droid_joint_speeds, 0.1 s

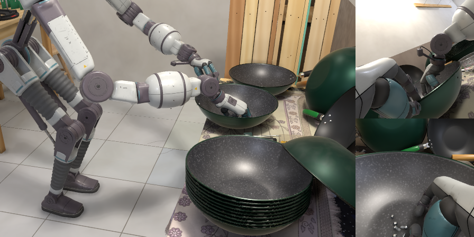R joints 60 10 -41 71 15 -47 57, 844 54 559, 5 44 -90, 99 -17 -2, 7, tips 24 39 133, 26 78 136, 9 54 93. L joints 42 51 -41 97 -22 13 66, 699 195 656, 49 -47 -74, -54 51 -67, 0, tips 23 -54 151, 30 -71 153, 6 -72 153. Torso joints 393. Base. Camera 923 -1478 1347, -20 87 -46, 97 23 2

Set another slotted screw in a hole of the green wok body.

[-0.01, 0.02, -0.01, 0.01, 0.04, 0.04, -0.05, 0.94, 0.000, 0.000, 0.000, 0.000, 0.000, 0.000, 0.000, 0.000, 0.000, 0.00, 0.00, 0.00, 0.00, 0.00, 0.00, 0.00, 1.00, 0.000, 0.000, 0.000, 0.000, 0.000, 0.000, 0.000, 0.000, 0.000, 0.000, 0.000, 0.000, 0.00]
